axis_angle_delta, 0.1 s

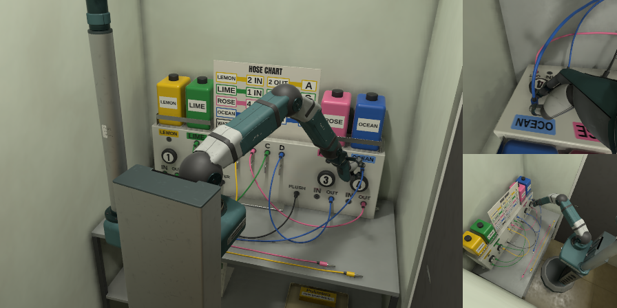R 769 -297 246, 87 -48 -14, -4 20 -98, 3, tips 16 33 124, 21 57 126, 7 46 62. Base. Camera -816 -519 1072, 80 39 -45, 45 -89 1

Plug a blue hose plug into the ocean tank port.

position: 0.9 0.1 0.1; rotation: -0.19 -0.05 0.98 0.5; gripper: 0.0; thumb: 0.6 3.0 -1.3; index: 0.2 -3.2 -1.8; middle: 0.0 0.0 0.0
base: 0.0 0.0 0.0
